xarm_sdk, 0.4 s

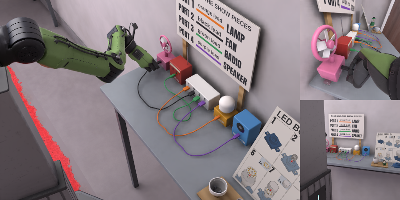R 315 -618 22, 10 -49 -87, -98 -21 1, 0, tips 17 39 105, 19 53 107, 7 43 67, -10 41 58. Base. Camera -837 -258 1127, 65 -18 -74, -35 -93 -8
arm.set_servo_cartesian([314.7, -618.1, 22.2, 179.5, -29.9, -77.4])
arm.set_gripper_position(0)
arm.move_thumb(17.4, 39.3, 105.0)
arm.move_index(19.0, 53.0, 107.2)
arm.move_middle(6.6, 43.5, 66.6)
arm.move_ring(-9.7, 40.8, 58.5)
base.move(0.0, 0.0, 0.0)

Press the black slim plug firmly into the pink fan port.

arm.set_servo_cartesian([317.7, -624.4, 23.1, 179.9, -30.1, -77.2])
arm.move_thumb(20.7, 56.7, 93.7)
arm.move_index(23.2, 35.4, 94.8)
arm.move_middle(6.6, 44.4, 63.6)
arm.move_ring(-9.7, 42.3, 55.8)
base.move(0.2, 0.0, 0.0)
